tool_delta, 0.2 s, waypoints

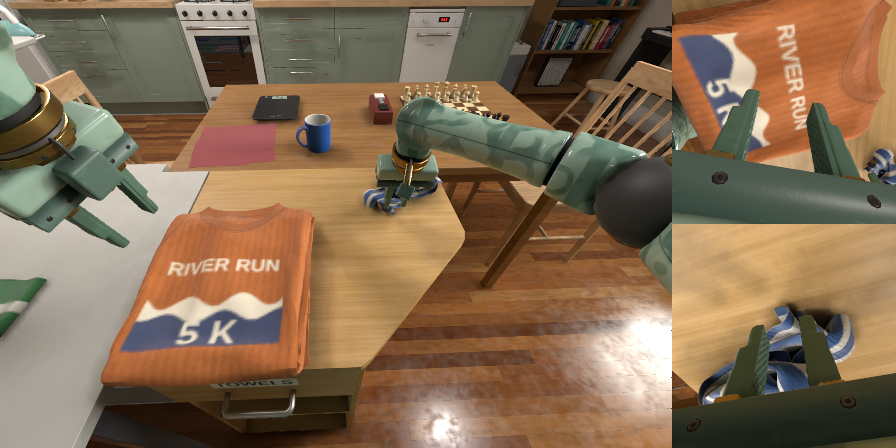R 136 408 470, -1 98 21, -100 -1 0, 27. L -247 232 231, 1 98 22, 35 -21 92, 41. Base. Head 0 46. Camera 1217, 0 72 70, 100 0 0

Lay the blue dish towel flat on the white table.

R500499514501500500500 L500500500500500502499 B500499500
